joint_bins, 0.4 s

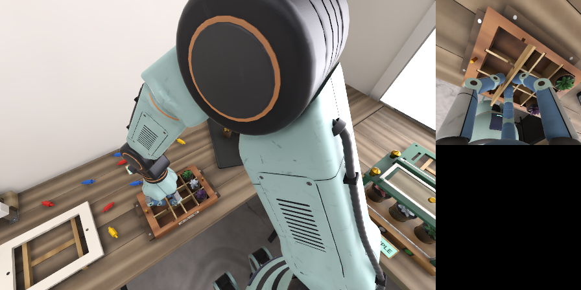R joints -24 17 121 -6 34 116, 347 165 59, -1 0 -100, 5 -100 0, 13, tips 0 -15 147, 12 7 146, -12 7 146. Torso joints 236. Base. Camera 39 171 657, 53 -33 -78, -52 -85 0

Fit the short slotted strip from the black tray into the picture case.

129 127 126 129 131 126 24 128 128 128 128 128 128 128 128 128 128 128 128 128
